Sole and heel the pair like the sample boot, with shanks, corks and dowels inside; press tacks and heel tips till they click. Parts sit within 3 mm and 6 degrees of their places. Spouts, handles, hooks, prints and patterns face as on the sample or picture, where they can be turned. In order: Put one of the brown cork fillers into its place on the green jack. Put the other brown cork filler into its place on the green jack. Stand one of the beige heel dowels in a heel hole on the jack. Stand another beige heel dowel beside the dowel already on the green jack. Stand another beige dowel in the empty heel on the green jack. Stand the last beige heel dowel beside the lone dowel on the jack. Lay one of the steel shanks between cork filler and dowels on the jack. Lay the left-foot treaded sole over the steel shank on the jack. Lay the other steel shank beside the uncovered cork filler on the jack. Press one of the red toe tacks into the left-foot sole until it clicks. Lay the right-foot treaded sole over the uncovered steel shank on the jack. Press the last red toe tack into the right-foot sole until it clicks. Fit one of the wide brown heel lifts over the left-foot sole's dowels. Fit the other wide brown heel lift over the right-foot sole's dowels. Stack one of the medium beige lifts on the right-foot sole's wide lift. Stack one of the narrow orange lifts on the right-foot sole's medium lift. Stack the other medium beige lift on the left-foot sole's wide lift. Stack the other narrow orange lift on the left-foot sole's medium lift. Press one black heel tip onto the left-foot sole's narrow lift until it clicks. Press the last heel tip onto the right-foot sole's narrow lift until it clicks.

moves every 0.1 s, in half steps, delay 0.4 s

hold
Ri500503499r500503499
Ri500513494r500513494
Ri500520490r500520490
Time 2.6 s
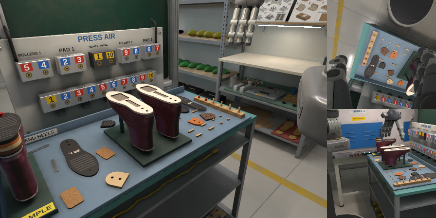C525 R578524468500600500450500413152t500408676i530590678m500590678r470590678e607414383

Ri500528483r500528483
Ri500521485r500521485
Ri500511491r500511491
Ri500505496r500505496
hold
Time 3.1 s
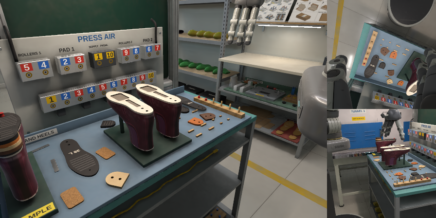C525 R578524468500600500450500413152t500408676i530606671m500590678r470606671e607414383

Rt500501500i500507494m500499500r500507494
R495502495t500509500m500491500
R488504487500502500500t500512500m500488500
R473508472500504500500t500511499m500489499
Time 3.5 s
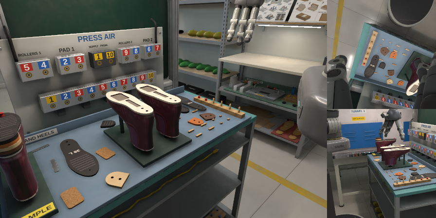C525 R578524468500600500450500413152t500407676i530619662m500590678r470619662e607414383

R458512455500508500500t500509499m500490499
R443518439500510500500t500507500m500489500
R433522427500512500500t500507500m500488500
R428524422500512500500t500507500m500488500
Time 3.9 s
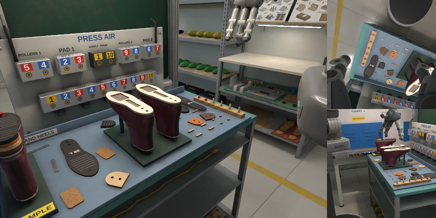C525 R577525466500600500449500414139t500417676i530624657m500579679r470624657e607413382

R426524422500512500500t500507500m500488500
R426524422500512502500t500508500m500488500
R428522424500512502500t500508500m500488500
R428522422498512502500t500509500m500488498
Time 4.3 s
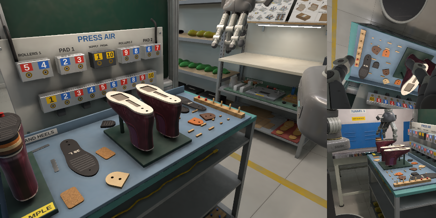C525 R563529451500600500442500419117t500426676i530625657m500566678r470625657e601411375

R426524422498512502500t500509500m500488492
R426524423500512500500t500510500m500488487
R428524422500512500500t500510500m500488485
R433522427500510502500t500510500m500489490e490504518
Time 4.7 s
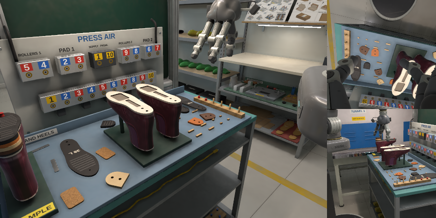C525 R547535434500600501434501425094t500434676i530625657m500551678r470625657e596410369

R443520439500510502500t500509498m500490495
R458514457498508502500t500511491m500491498
R472508470498504502500t500512486
R485504485t500512484m500495500
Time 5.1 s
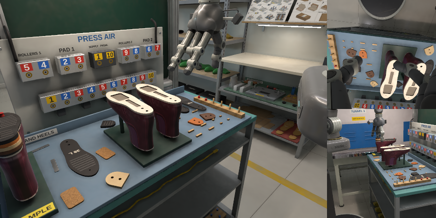C525 R530540416501600501428501431067t500445676i530625657m500534663r470625657e593410369

Rt500511489m500495500
Rt500508494m500495500
Rt500506498
Rt500505500
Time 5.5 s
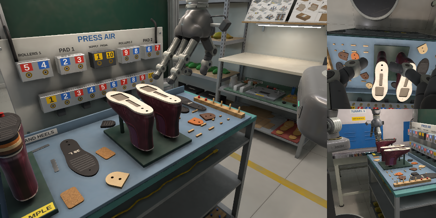C525 R522543407501600500424501435042t500459666i530625657m500525660r470625657e591411373

Rt500506501 B504500500
Rt500506501 B517500500
Rt500505500 B532500500
Rt500501500 B543500499
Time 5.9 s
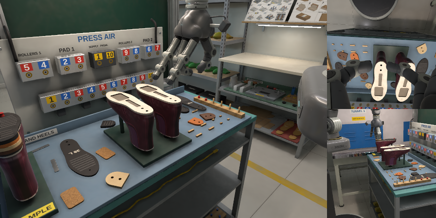C525 R522543407500600500424500435027t500469657i530625657m500520660r470625657e590411374

Rt500503498i500499501m500494497r500499501 B545500499
Rt500503500i500500499m500500501r500500499 B538500499
Rt500504499i500499501m500494498r500499501 B524500500
Rt500502501i500501498m500503502r500501498 B509500500
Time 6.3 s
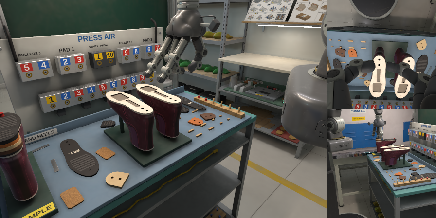C525 R514543412500600500424500435021t500475658i530625657m500519660r470625657e584411377

Ri500504497m500503501r500504497
hold
Ri500503497r500503497
Ri500501499r500501499
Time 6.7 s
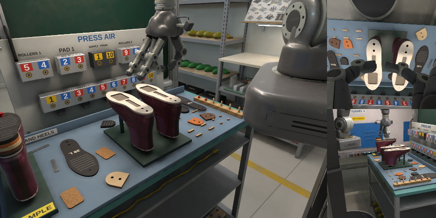C525 R501543420501600500424500435014t500478657i530622660m500516659r470622660e570411386

hold
hold
hold
R493494496t500498500m500501500
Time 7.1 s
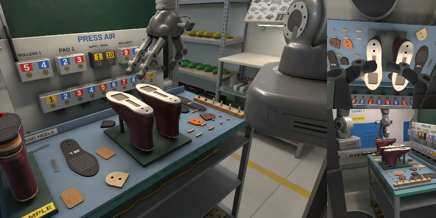C525 R501543419500600500424500435018t500479658i530625657m500519660r470625657e570411385

R482490490502500498500t500490500m500510500
R463498480503500495500t500486501m500513500
R447514471503498495500
R432532465505498495500t500493500
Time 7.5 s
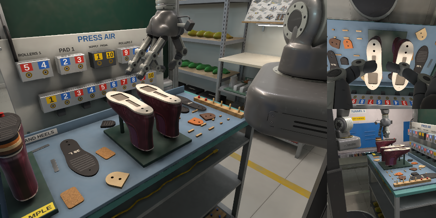C525 R501543419500600500424500435018t500479658i530625657m500520660r470625657e570411385

R423544458505498495500
R418552454505498495500t500499499
R415556456505498497500
R418558454505498497500
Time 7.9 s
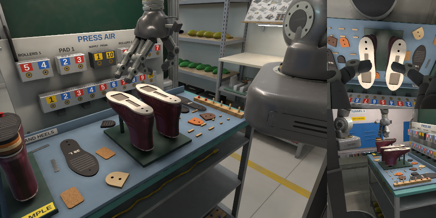C525 R492544414504600502425504434042t500467659i530625657m500531660r470625657e566413390

R419560455507498497500
R419564457507500497500
R420568461505500497500
R431576469505500497500e408574499
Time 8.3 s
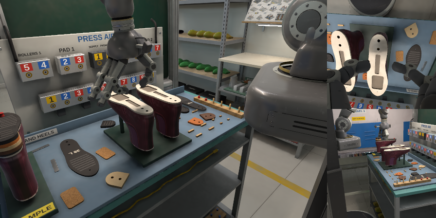C525 R474556404508599506426510434044t500465658i530625657m500533660r470625657e547423403

R442588476505500497500e415580497
R453596482505500497500e422582490
R461600490505502497500e431582488
R472592496505502497500e443574488
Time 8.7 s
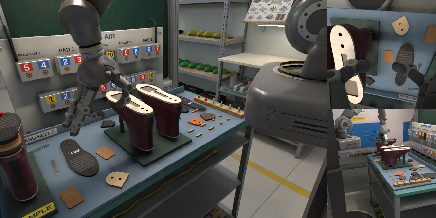C525 R456571395513599510426516434044t500465658i530625657m500533660r470625657e524437404

R484580499504500499500e457562491
R492556500502500500500
R498534502502500500500
R500516502
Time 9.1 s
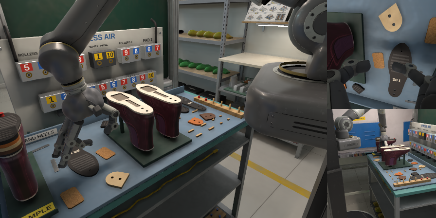C525 R446593391518597514426522436044t500465658i530625657m500533660r470625657e505456402

hold
hold
hold
R500508502
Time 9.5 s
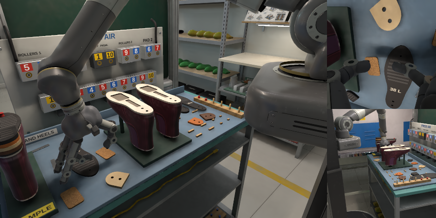C525 R445604391519597516427525437044t500465658i530625657m500533660r470625657e498467400

R500518502
R500520500
R500514498
R504506493
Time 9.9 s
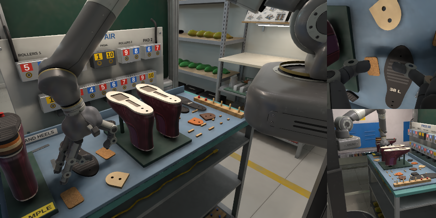C525 R444604391518597516427524437044t500465658i530625657m500533660r470625657e498467400

R509502486
R513500478
R513500474
R516500473
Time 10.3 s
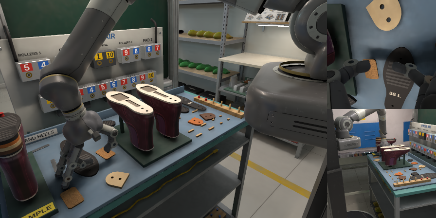C525 R444608391519597516427525437044t500465658i530625657m500533660r470625657e497469400

R515500475
R513500478
R510500482
R506500489
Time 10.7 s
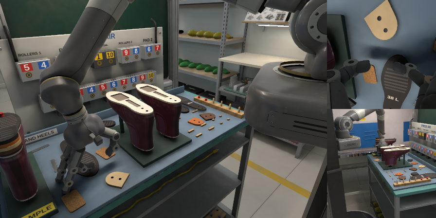C525 R447608386518597516427524437044t500465658i530625657m500533660r470625657e497468399

hold
hold
R500496502
R499492504
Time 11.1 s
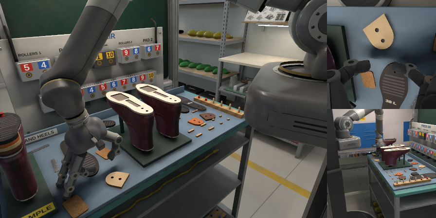C525 R450608382518597516427524437044t500465658i530625657m500533660r470625657e496467396

R500484502
R500476498498498502500
R507474487495488503500
R512476474495478505500t500498501m500502500
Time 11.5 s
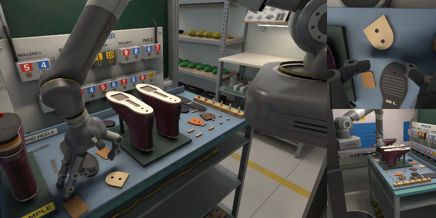C525 R450608382518597516427524437044t500465658i530625657m500533660r470625657e497466396

R506482460494474507500
R498488449493472507500e507486497
R483496433490476508500e497502495
R471502423488484510500
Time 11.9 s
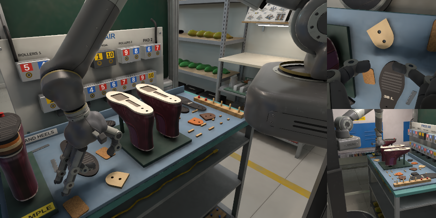C525 R451603380516598515430522432045t500465658i530625657m500533660r470625657e499462397

R462508419486488507500
R461512421486490507500
R470520439488494508500
R478524457491496506500
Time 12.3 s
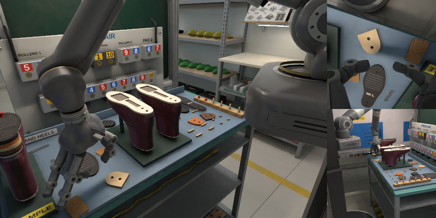C525 R448601367507599511444513418048t500463658i530625657m500534660r470625657e500459396

R488522477493498505500
R495520493
R500512500
hold
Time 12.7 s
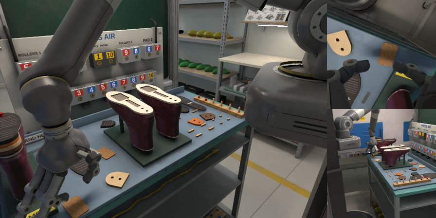C525 R441604351501600502449503414048t500463658i530625657m500534660r470625657e496464392

hold
hold
R500502502
R500506502500498500500
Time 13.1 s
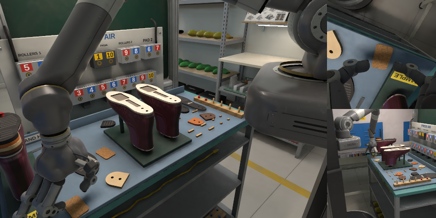C525 R440608349500600500449500414048t500463658i530625657m500534660r470625657e494468391

R500510502
R500512502
R500510500
R500510500
R502512500
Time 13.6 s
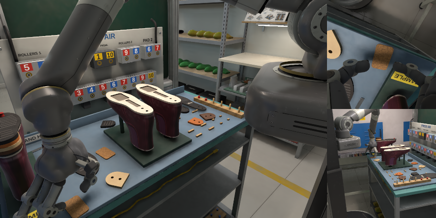C525 R440609349500600500450500413048t500463658i530625657m500534660r470625657e494468391

R502512500
R500510500
R500510500
R500510500
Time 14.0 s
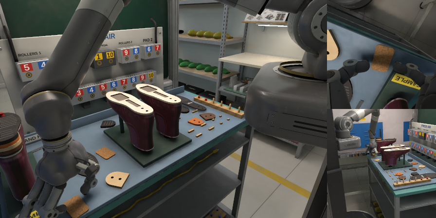C525 R439611349500600500450500413048t500463658i530625657m500534660r470625657e493470391

R500510500
R500512500
R500512500
R500500500m500501501
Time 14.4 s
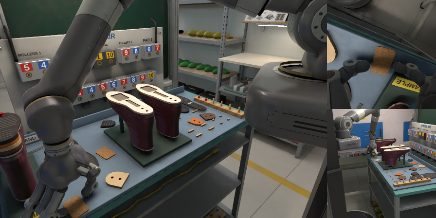C525 R440614349500600500450500413048t500463658i530625657m500534660r470625657e492472391

hold
hold
Rm500501501
hold
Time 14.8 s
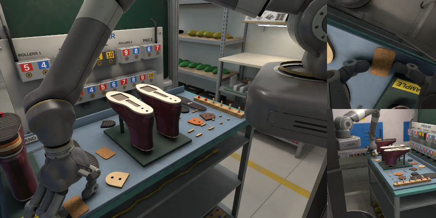C525 R440615349500600500450500413048t500463658i530625657m500534660r470625657e492473390

hold
Rm500501501
Rt500504499m500497500
Rt500512500m500488500
hold
R502500502t500506500m500493500
Rt500501498i500499501m500497498r500499501
Rt500503497i500495504m500494496r500495504
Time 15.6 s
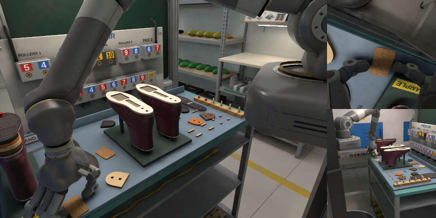C525 R439615349500600500450500413048t500463658i530625657m500534660r470625657e492473390

Rt500504497i500493506m500492496r500493506
Ri500493506r500493506
Rt500505498i500492506r500492506
Ri500492506r500492506
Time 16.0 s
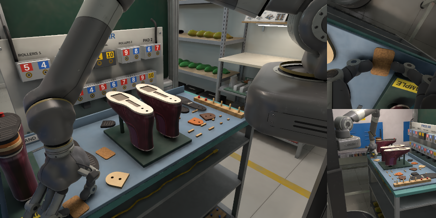C525 R440615349500600500450500413038t500469659i530625657m500530661r470625657e492473391

Ri500492506r500492506
Ri500492505r500492505
R500500500i500492505r500492505
R502498500i500492505r500492505
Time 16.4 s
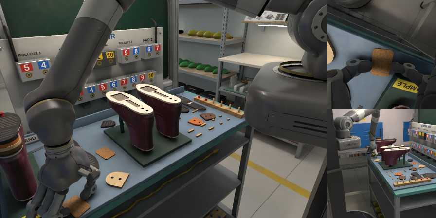C525 R440615349500600500450500413037t500469658i530617664m500529660r470618663e492473391

R502496500i500492504r500492505
R502494502r500492505
R502484502i500496502r500492505
R501476504i500495502r500492505
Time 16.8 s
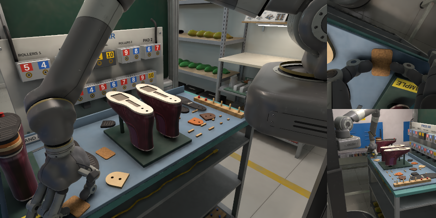C525 R439615349499600499450499413036t500469658i530607670m500528660r470614665e492472391

R502468511r500492505
R507464518500498500500r500491504
R510456531
R514450542500496498500
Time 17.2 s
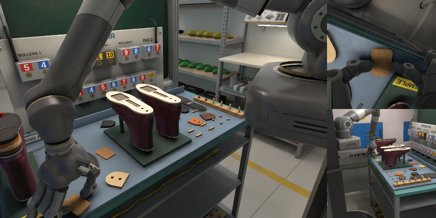C525 R440613350499600499450499413036t500469658i530599675m500528660r470607670e493471391

R517440559500496498500
R522434572500498500500
R522432580
R520436584500502498500e559458549
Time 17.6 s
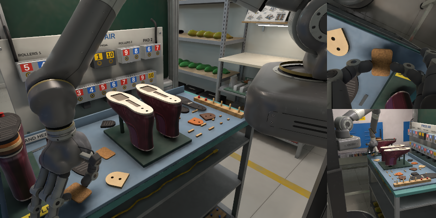C525 R441606353499600500451499413036t500469658i530595676m500528660r470597675e497464394

R517438585500508498500
R515438587500510498500
R517438587500512498500
R514442589500514498500
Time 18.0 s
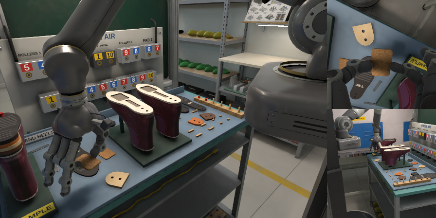C525 R445590369499600500453499412036t500469658i530595676m500528660r470595675e508452403

R514446591500514500500
R515448595500514500500
R517456597500516498500e545488528
R516468599500516498500
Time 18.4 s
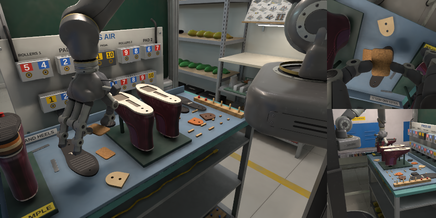C525 R449576388499600500446500416036t500469658i530595676m500528660r470595675e522444412

R519482598500514500500
R518492591500514500500
R514506570500512498500
R508518549
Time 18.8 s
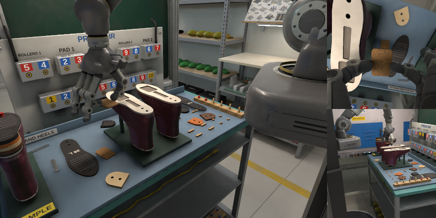C525 R453565409499600500437500422036t500469658i530595676m500528660r470595675e533438417

R503524525502502500500
R502522509502502500500
R502514500
hold
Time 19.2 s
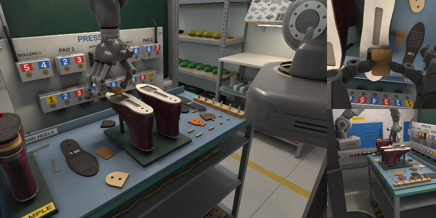C525 R457563429500600499429499429036t500469658i530595676m500528660r470595675e539439423

hold
hold
R500504502500506500500
R498508502500512500500
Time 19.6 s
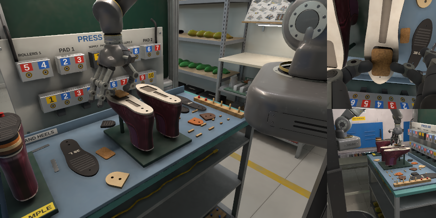C525 R457567432500600500429500430036t500469658i530595676m500528660r470595675e538442424

R498512500
R500514500500502500500
R502512500
R500506502
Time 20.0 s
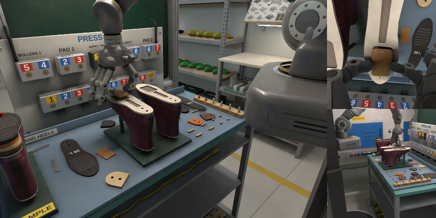C525 R457568433500600500427500431036t500469658i530595676m500528660r470595675e538442424

R500504500
Rt500504498m500495499r500499501
R500502500t500501500m500498500r500500501
Rt500499500m500501500r500500499
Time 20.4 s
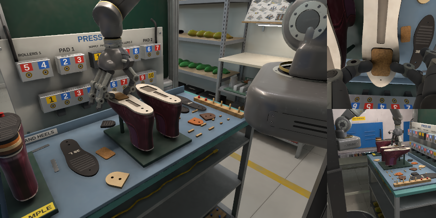C525 R457570433500600500425500434036t500469658i530595676m500528660r470595675e536443425

Rt500497500m500502500r500500499
Rt500496500m500504500
Rt500495500m500505500r500501500
Ri500502499r500502499
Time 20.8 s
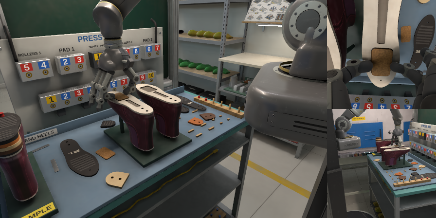C525 R457570433500600500425500434036t500469658i530595676m500528660r470595676e536443425

Rt500496501m500504501
hold
Rm500503501r500501500
Rt500498501m500503501
